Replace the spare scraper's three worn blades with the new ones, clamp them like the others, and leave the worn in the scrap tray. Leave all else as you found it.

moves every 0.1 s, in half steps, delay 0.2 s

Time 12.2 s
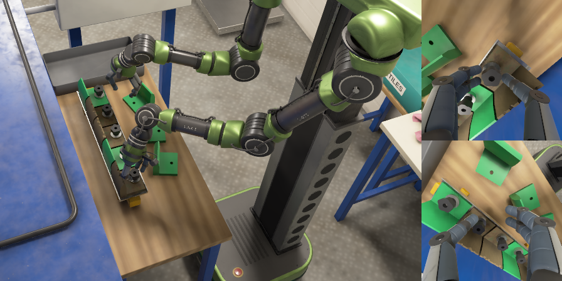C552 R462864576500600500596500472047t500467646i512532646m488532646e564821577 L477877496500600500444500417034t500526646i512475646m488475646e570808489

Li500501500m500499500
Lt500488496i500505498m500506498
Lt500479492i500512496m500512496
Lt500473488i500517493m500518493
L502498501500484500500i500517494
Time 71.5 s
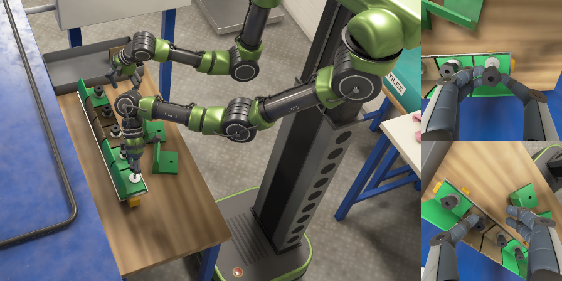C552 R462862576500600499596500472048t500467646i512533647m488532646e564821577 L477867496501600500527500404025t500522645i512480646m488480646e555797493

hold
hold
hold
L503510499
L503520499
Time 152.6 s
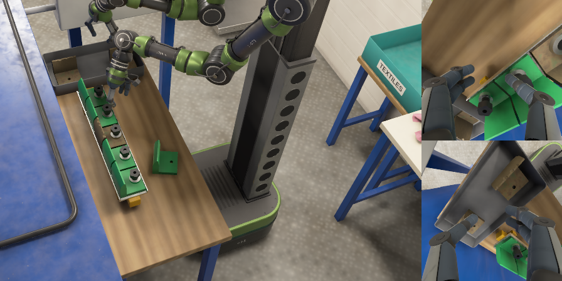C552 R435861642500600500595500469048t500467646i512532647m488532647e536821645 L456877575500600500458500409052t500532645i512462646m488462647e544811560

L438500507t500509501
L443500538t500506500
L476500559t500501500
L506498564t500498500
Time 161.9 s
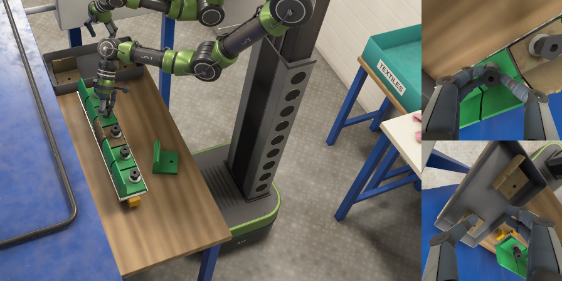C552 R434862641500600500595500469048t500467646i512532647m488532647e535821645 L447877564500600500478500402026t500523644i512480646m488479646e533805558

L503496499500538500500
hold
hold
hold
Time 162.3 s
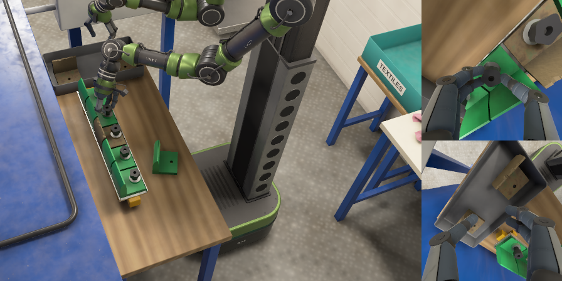C552 R434862641500600500595500469048t500467646i512532647m488532647e535821645 L447877564500600500455500411025t500522644i512480646m488481646e537808557

L505498498
hold
Lt500489496i500509497m500509497
L505496498t500501500i500501500m500501500
Lt500501500i500499500m500499500
Lt500502500i500498500m500497500
Lt500503500i500497500m500496500
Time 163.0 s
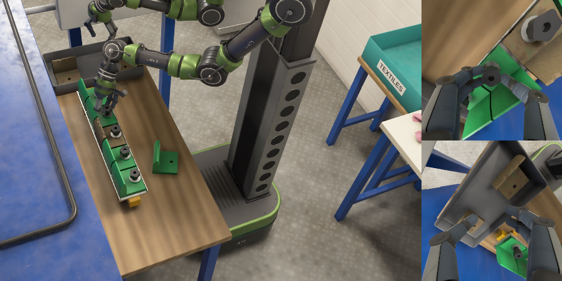C552 R434862641500600500595500469048t500467646i512532647m488532647e535821645 L447877565500600500452500412027t500523644i512478646m488480646e538808557

Lt500505500i500495500m500493500
Li500495500m500494500
Lt500502501
hold
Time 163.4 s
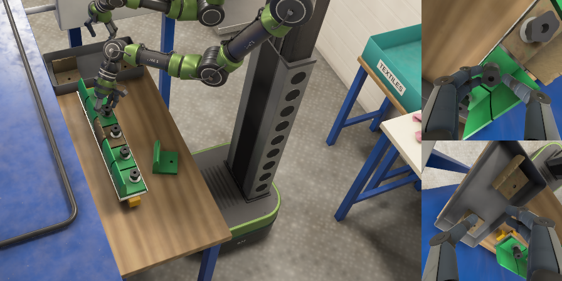C552 R434862641500600500595500469048t500467646i512532647m488532647e535821645 L447877564500600500451500413035t500527645i512475647m488475647e538808557

hold
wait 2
L503498499499482502500t500501500
L503498499499452502500
L502498501500422500500
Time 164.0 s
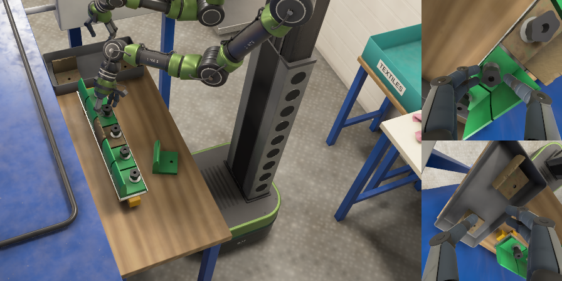C552 R434862641500600500595500469048t500467646i512532647m488532647e535821645 L447877564501600500451500413041t500529646i512472647m488471647e538808557

L502498501500404500500
L503498499500398500500
L503498499500398500500
L503498497498414499500
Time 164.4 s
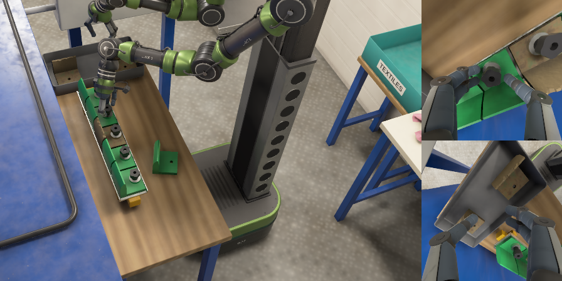C552 R434862641500600500595500469048t500467646i512532647m488532647e535821645 L447877565500600500485500401041t500530646i512472647m488471647e531804559

L503496497498446499500
hold
hold
L503498499
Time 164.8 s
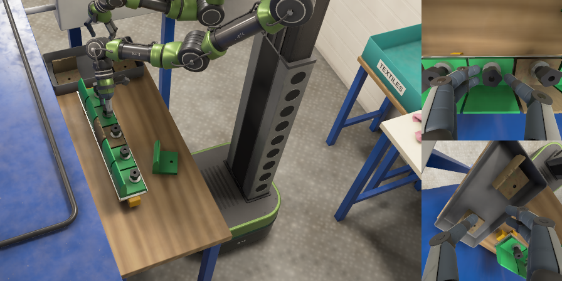C552 R434862641500600500595500469048t500467646i512532647m488532647e535821645 L447877565500600500534500406041t500530646i512472647m488471647e521796560

hold
hold
Lt500496500i500504500m500504500
Lt500495500i500505500m500505500
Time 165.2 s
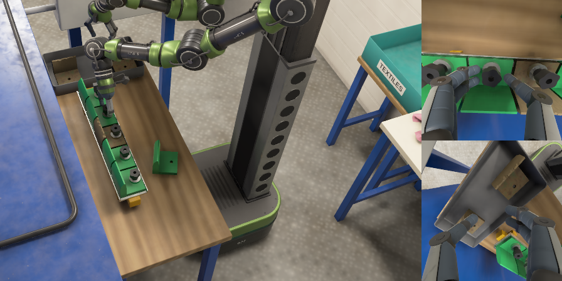C552 R434862641500600500595500469048t500467646i512532647m488532647e535821645 L447877564500600499537499407041t500530646i512472647m488471647e520795560

Lt500495500i500505500m500505500
Lt500495500i500505500m500505500
Lt500495500i500505500m500505500
Lt500500499i500505500m500505500
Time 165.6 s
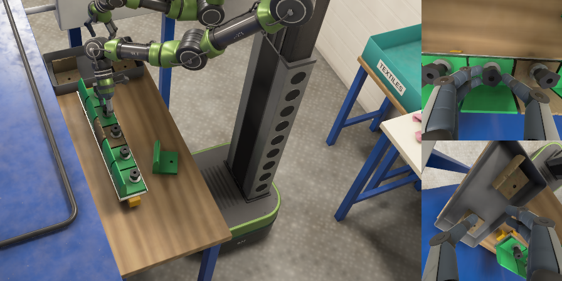C552 R434862641500600500595500469048t500467646i512532647m488532647e535821645 L447877564500600499537499407032t500525646i512476646m488476647e520795560

Lt500496499i500503499m500503499
Lt500486495i500509497m500510497
Lt500477491i500516494m500516494
Lt500475489i500518493m500518493
L503496499500504500500m500518493
L503496499500524500500i500518493
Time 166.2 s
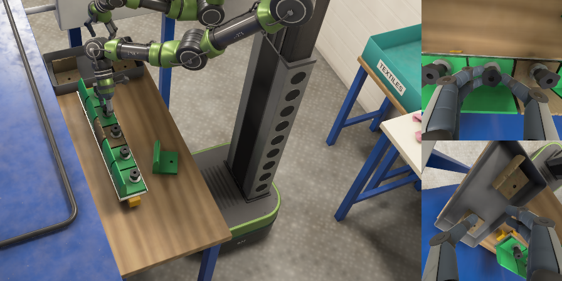C552 R434862641500600500595500469048t500467646i512532647m488532647e535821645 L447877564500600499537499407026t500522645i512479646m488479646e520795560

L503496499500548500500
L503496499500566500500
L504496500500576500500
L504496500500578500500
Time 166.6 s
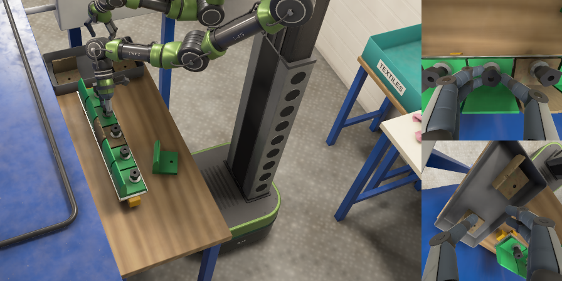C552 R434862641500600500595500469048t500467646i512532647m488532647e535821645 L447877564501600500527500404026t500522644i512479646m488480646e522797560

L506498501500580500500
L509498500500580500500t500477491i500521492m500516494
L509498500500580500500
L509498500500580500500
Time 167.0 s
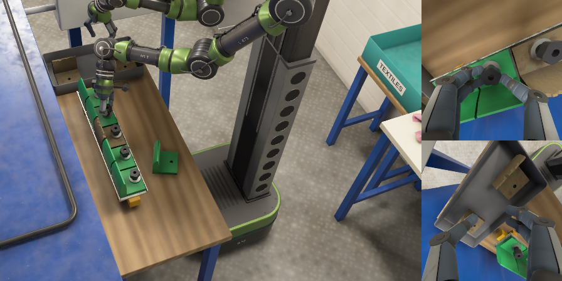C552 R434862641500600500595500469048t500467646i512532647m488532647e535821645 L446877564500600500486500401025t500521644i512478646m488481646e531804559

L509498500500576500500
L507498499499556502500
L511498496i500522492m500512495
hold
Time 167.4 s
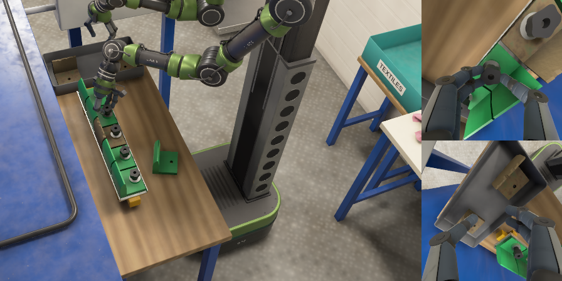C552 R434862642500600500595500469048t500467646i512532647m488532647e536821645 L446877565500600500445500416024t500521644i512478646m488483646e539809557

hold
hold
hold
Lt500488496i500511497m500505498
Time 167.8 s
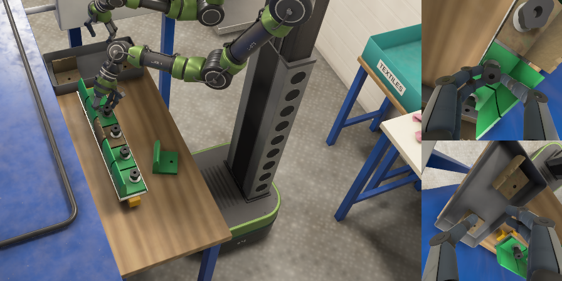C552 R434862642500600500595500469048t500467646i512532647m488532647e535821645 L446877565498600499436498423023t500522645i512478646m488484646e542811556

L511498494501506494500t500501500i500501500m500500501
L512498497t500501500i500499500m500498500
L512496497t500502500i500497500m500497500
L511484496t500502499i500496499m500496499
L509468495t500505500i500493500m500490500
L508448492t500506500i500495500m500488500
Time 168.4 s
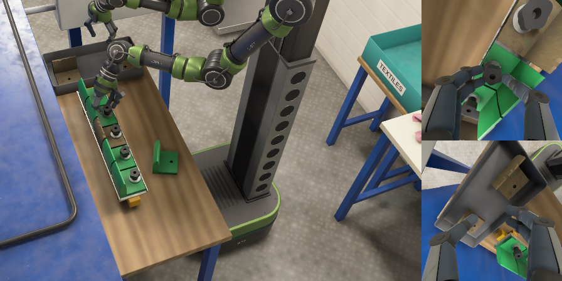C552 R434862642500600500595500469048t500467646i512532647m488532647e535821645 L447877565499600499435499424030t500526645i512477647m488481646e542811556

L511438481500498500500m500491500
L521442453500492500500t500501500m500497500
L534456423500488500500
L543472403500484500500
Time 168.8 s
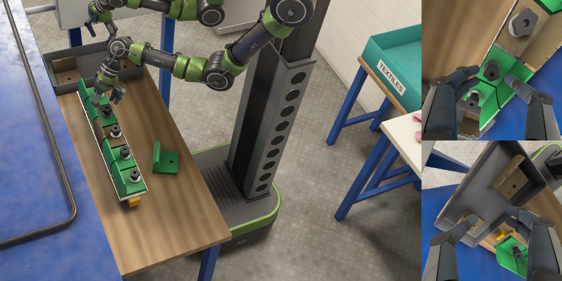C552 R434862641500600500595500469048t500467646i512532647m488532647e535821645 L448870564500600500434500424044t500531645i512471646m488470646e543811555

L547486400500484500500
L540494415500486500500
L530498437
L519500462
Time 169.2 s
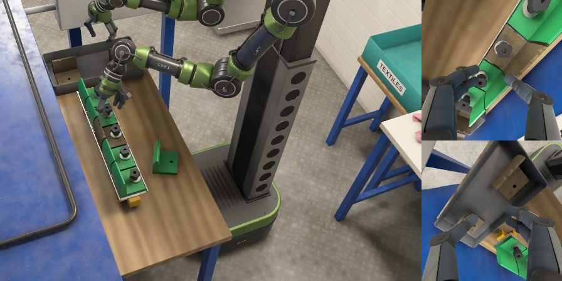C552 R434862641500600500595500469048t500467646i512532647m488532647e535821645 L453864550500600500440500420044t500531645i512471646m488470646e549814550

hold
hold
L503498499
hold
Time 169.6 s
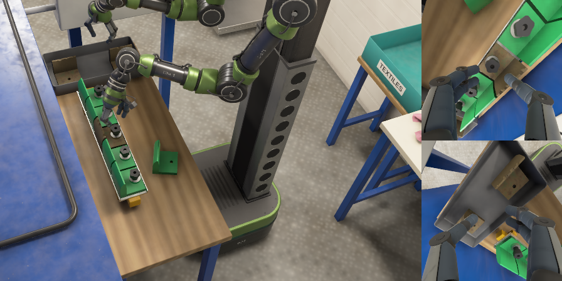C552 R434862641500600500595500469048t500467646i512532647m488532647e535821645 L457864542500600500443500418044t500531645i512471646m488470646e553816547

L503498499
L503506499
L501520498
L501538498500498500500
L501556498
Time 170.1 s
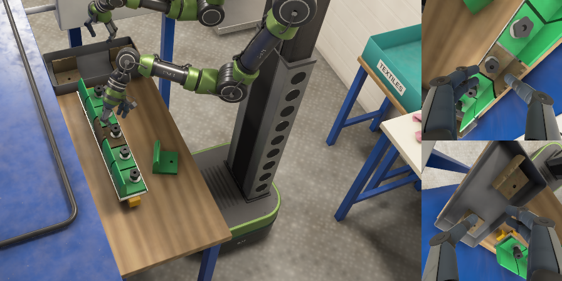C552 R434862641500600500595500469048t500467646i512532647m488532647e535821645 L457864542500600500443500418044t500531645i512471646m488470646e553816547

L503560499
L503554499
L503536499
L504520500
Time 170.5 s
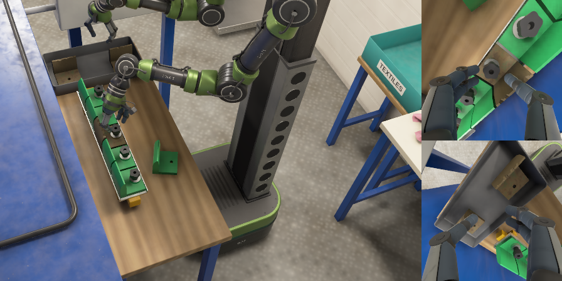C552 R434862641500600500595500469048t500467646i512532647m488532647e535821645 L457872542500600500444500417044t500531645i512471646m488470646e553816547

hold
hold
hold
hold
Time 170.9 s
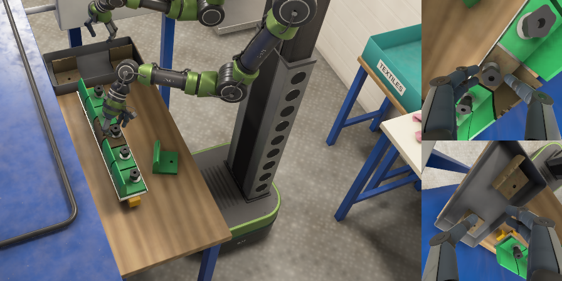C552 R434862641500600500595500469048t500467646i512532647m488532647e535821645 L457877542500600500444500417043t500531645i512471646m488470646e553816547

Lt500496500i500505500m500504500
hold
Lt500496500m500504500
Lt500496500i500504500m500504500
Lt500496500i500504500m500504500
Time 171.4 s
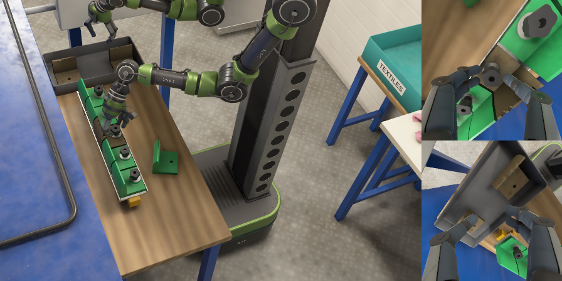C552 R434862641500600500595500469048t500467646i512532647m488532647e535821645 L457877542500600500444500417037t500528645i512474646m488473646e553816547

Lt500496500i500504500m500504500
Lt500501500i500504500m500504500
L502498501t500499500i500499500m500499500
Lt500490497i500506498m500506498
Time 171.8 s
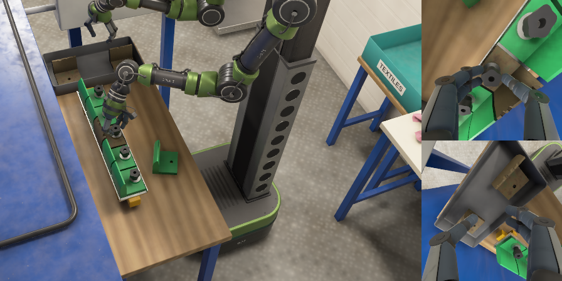C552 R434862641500600500595500469048t500467646i512532647m488532647e535821645 L457877542500600500444500417030t500525645i512478647m488477646e553816547

Lt500481493i500513496m500512496
Lt500475490i500518494m500518494
Lt500477490
L502498501500482500500i500518494m500518494
L502498501500450500500
L502498501500420500500
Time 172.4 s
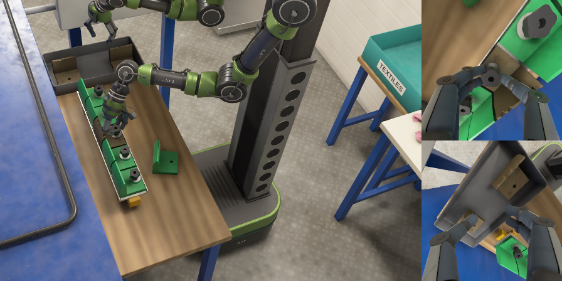C552 R434862641500600500595500469048t500467646i512532647m488532647e535821645 L457877541500600500445500417026t500522644i512480646m488479646e553816547

L502498501500404500500
L502496501500396500500
L502496501498394499500
L500496500498412499500
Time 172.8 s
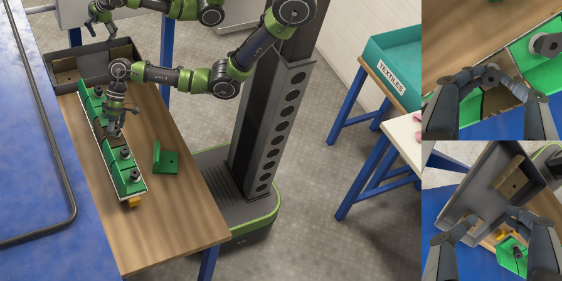C552 R434862641500600500595500469048t500467646i512532647m488532647e535821645 L457877542500600501484501401026t500522644i512480646m488479646e547813548

L500496500498444499500
hold
hold
hold
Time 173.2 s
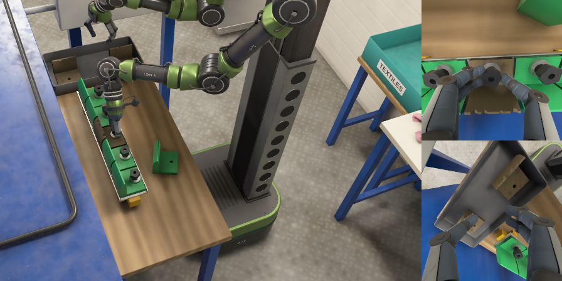C552 R434862641500600500595500469048t500467646i512532647m488532647e535821645 L457877542501600500529500404026t500522644i512480646m488479646e537809549

hold
Lt500483494i500513496m500513496
L499496502t500494498i500505499m500505499
Lt500501500i500499500m500499500
L500496504499506502500t500502500i500498500m500498500
L501496503499540502500t500502500i500497500m500497500
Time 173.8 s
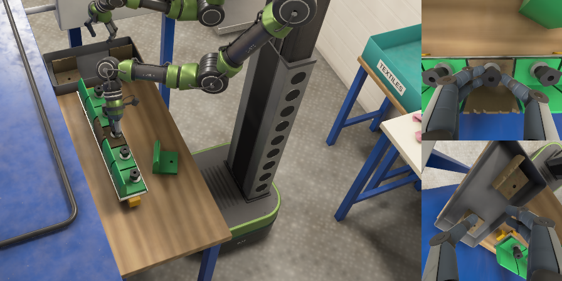C552 R434862641500600500595500469048t500467646i512532647m488532647e535821645 L457877542501600500531500405027t500523645i512480646m488479646e537808549

L501498503500580500500t500503500i500496500m500496500
L502498501500610500500t500512500i500486500m500488500
L504498500500616500500t500515500i500486500m500487500
L508500506499586502500t500510500i500489500
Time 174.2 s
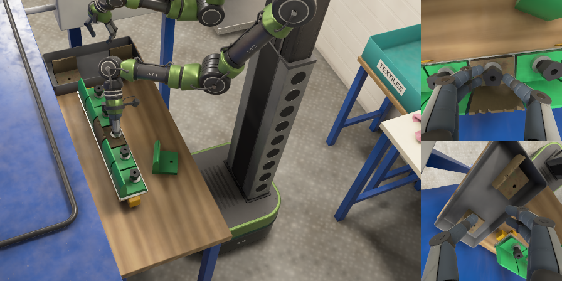C552 R434862641500600500595500469048t500467646i512532647m488532647e535821645 L457877542500600500513500401034t500528645i512477646m488476646e540810549

L512502512499548502500t500503500m500494500
L513504519
L517504521
L531504518i500499500
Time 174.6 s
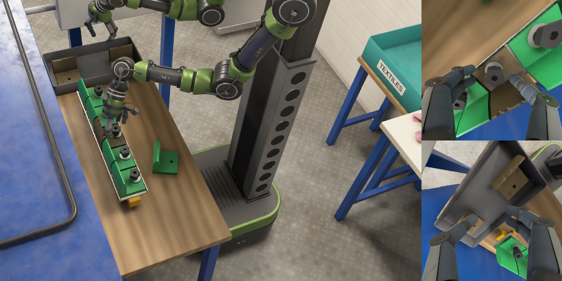C552 R434862641500600500595500469048t500467646i512532647m488532647e535821645 L457877543500600500461500408060t500540645i512463647m488463646e550815549

L546500514
L552500525t500497500
L545500542t500493500
L519500556t500491500
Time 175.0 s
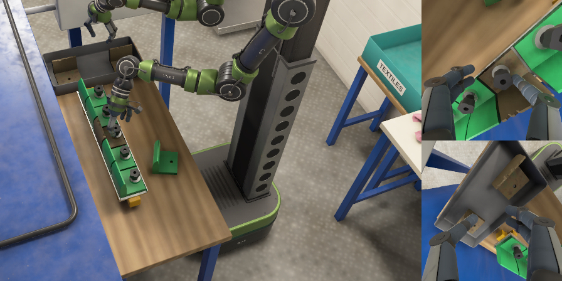C552 R434862641500600500595500469048t500467646i512532647m488532647e535821645 L461877546500600499459499409065t500545645i512462647m488462646e554816549

L486498560t500488500
L455498548t500487500
L432498524t500492500
L438500487
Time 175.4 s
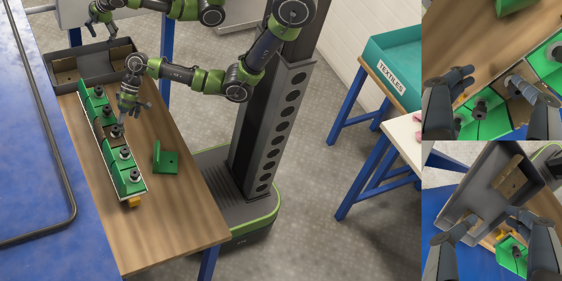C552 R435861641500600500595500469048t500467646i512532647m488532647e535821645 L467878552501600499461499408061t500541645i512462647m488462646e557817550

L458502457t500505501
L491500441t500507501
L521500439t500510501
L551500455t500511501
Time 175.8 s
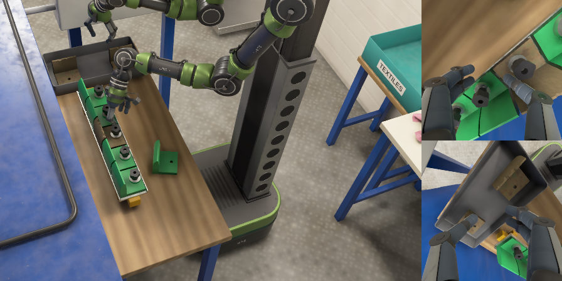C552 R433862642500600500595500469048t500467646i512532647m488532647e535821645 L456877554500600499459500409049t500529645i512462647m488462646e548814552

L572502475t500509500
L569500513t500501500
L547500541t500497500
L514498557t500494500
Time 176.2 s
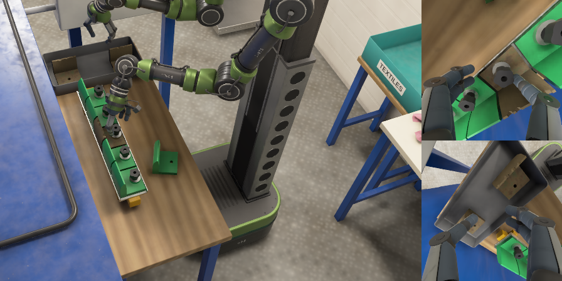C552 R433862641500600500595500469048t500467646i512532647m488532647e535821645 L460877546500600500458500409066t500545646i512462647m488462646e554816549

L483498558t500492500
L454498543t500490500
L433496523t500491499
L433498488t500499500
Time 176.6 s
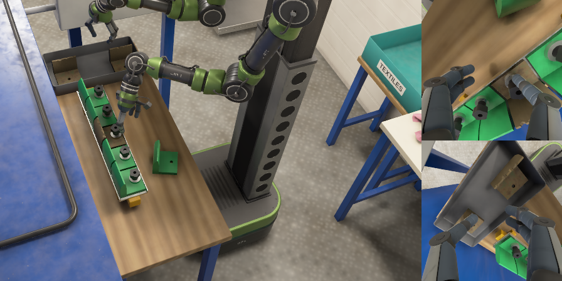C552 R435861641500600500595500469048t500467646i512532647m488532647e535821645 L467877552501600499461499408065t500545646i512462647m488462646e557817550

L453500459t500505500
L488502442t500508501
L521500437t500511501
L551500455t500511501
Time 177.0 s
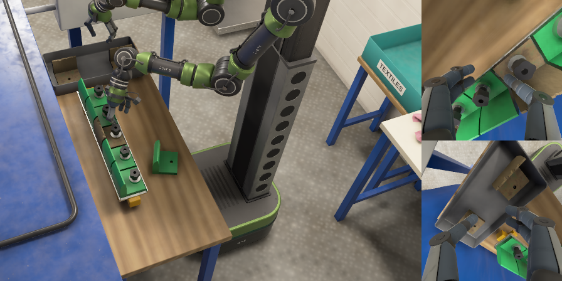C552 R433862642500600500595500469048t500467646i512532647m488532647e535821645 L457877555500600499459499409050t500530644i512462647m488462646e548814552

L571502477t500508501
L566500514
L546500540t500496500
L512500556t500494500
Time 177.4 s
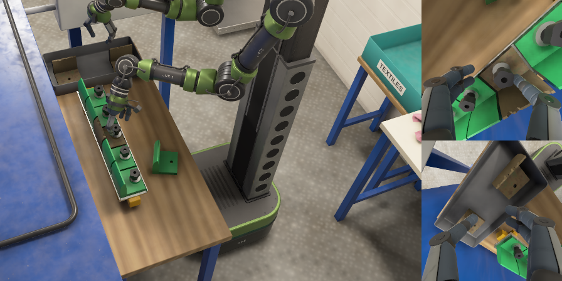C552 R434862641500600500595500469048t500467646i512532647m488532647e535821645 L461877546500600500459500409066t500546646i512462647m488462646e554816549

L483500558t500492500
L454498543t500490500
L432496524t500490499
L430498490
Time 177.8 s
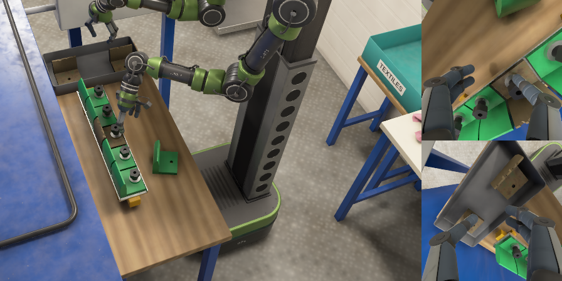C552 R435861641500600500595500469048t500467646i512532647m488532647e535821645 L467877552501600499461499408066t500546646i512462647m488462646e557817550

L450500460t500505500
L488502444t500506501
L520498441t500507501
L551496459t500505501
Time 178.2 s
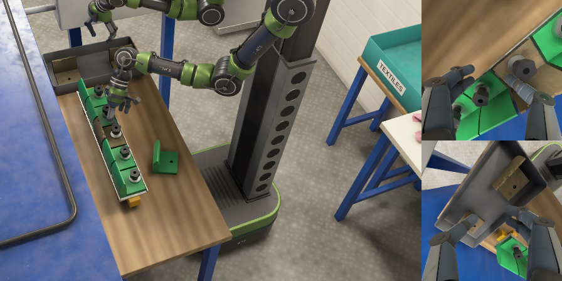C552 R434862642500600500595500469048t500467646i512532647m488532647e535821645 L457877554500600499460499409053t500533644i512462647m488462646e548814552

L566500484
L558498517
L540500542t500496500
L510500555t500496500
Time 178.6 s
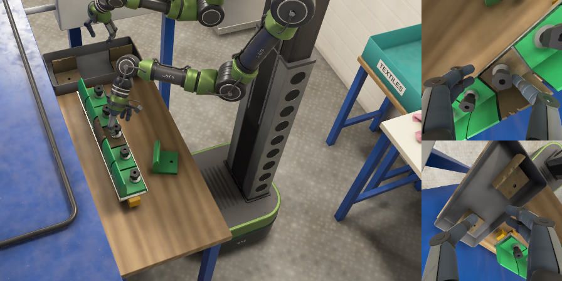C552 R434861641500600500595500469048t500467646i512532647m488532647e535821645 L461876546500600500459500409064t500544646i512462647m488462646e554816549

L482500555t500495500
L456498540
L440498517
L439500484
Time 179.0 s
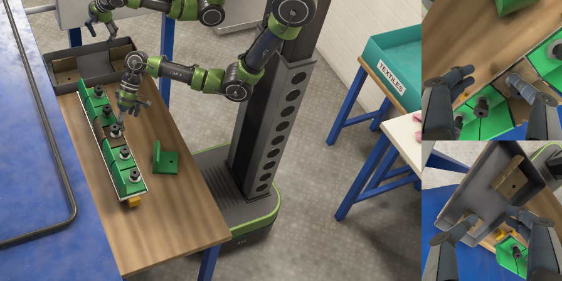C552 R434861641500600500595500469048t500467646i512532647m488532647e535821645 L466877553501600499460499408059t500538646i512462647m488462646e557817550

L458502457t500507500
L489502440t500509500
L517500437t500509500
L521496437t500508500
